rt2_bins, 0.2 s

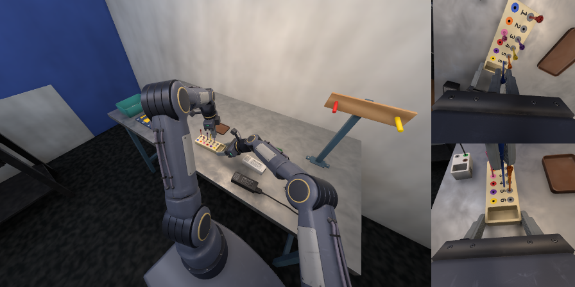R 445 408 882, -15 75 -64, 98 20 0, 70. L 440 465 964, 9 -14 -99, 85 52 1, 9. Camera 30 58 1502, 49 48 -73, 70 -72 0

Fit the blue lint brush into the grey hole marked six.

0 128 128 128 128 128 128 108 137 121 121 128 128 128 239
